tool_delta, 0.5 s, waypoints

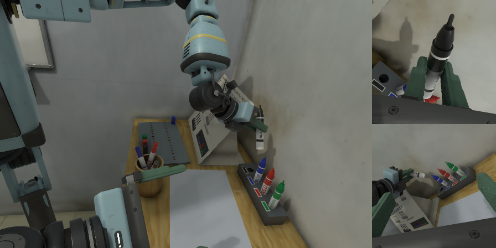R 29 258 196, 85 10 52, 34 65 -68, 110. L 255 279 514, 88 45 15, 40 -51 -76, 20. Base. Camera 503, 5 49 87, 99 -11 0

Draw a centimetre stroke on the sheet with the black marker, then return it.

R499501500500500500500 L466504448493450403481 B500500500
